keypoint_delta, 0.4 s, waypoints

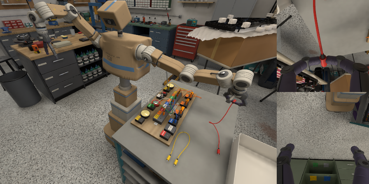R -621 325 868, -2 100 -2, 80 0 -60, 126, tips 0 -74 146, 0 74 147. L 580 501 559, 40 87 28, -58 0 82, 8, tips 0 13 130, 0 -11 130. Base. Camera 1551, 0 60 80, 100 0 0

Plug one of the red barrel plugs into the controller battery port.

R497501496500501500500501500i500500500 L497500496506498495497499508t500490494i500515492 B500500500
